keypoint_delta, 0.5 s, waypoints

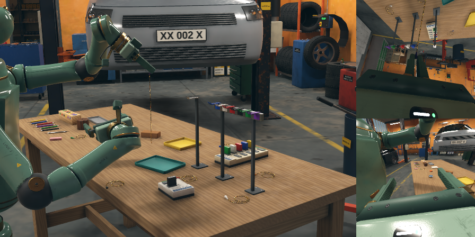R -251 341 1429, -46 -5 89, 88 -19 44, 110. L -96 186 1533, 73 68 12, -11 -6 99, 7. Base. Camera 595, -1 23 97, 100 2 0

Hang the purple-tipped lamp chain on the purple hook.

R500500500 L500500500500500493499499508 B558472479
